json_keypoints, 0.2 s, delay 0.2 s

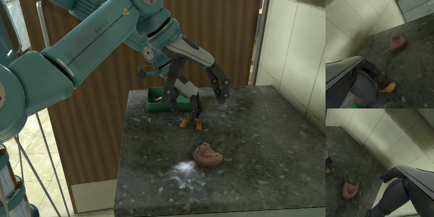R 559 -96 209, 0 0 -100, 100 0 0, 96, tips 15 -12 123, 21 106 124, 4 106 125. L 572 118 37, 0 0 -100, -85 52 0, 36, tips 16 -21 125, 21 -72 126, 4 -71 126. Camera 473 -595 461, 4 87 -49, 100 -5 -1
{"right": {"points": [559.0, -96.4, 328.7, 500.9, -96.5, 208.7, 616.9, -96.4, 208.6], "thumb": [15.0, -12.0, 123.1], "index": [21.2, 105.6, 124.3], "middle": [4.0, 106.3, 125.3]}, "left": {"points": [571.7, 117.6, 156.6, 547.7, 132.5, 36.7, 595.4, 103.5, 36.6], "thumb": [15.6, -20.9, 124.6], "index": [21.2, -72.0, 125.7], "middle": [3.7, -71.4, 125.5]}}

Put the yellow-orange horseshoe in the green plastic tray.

{"right": {"points": [558.9, -96.4, 328.7, 500.9, -96.4, 208.7, 616.9, -96.3, 208.7]}, "left": {"points": [571.7, 117.8, 135.1, 552.9, 129.6, 15.1, 590.7, 106.7, 15.1], "thumb": [15.6, -28.4, 123.7], "index": [21.2, -63.8, 124.7], "middle": [3.7, -65.8, 124.5]}}
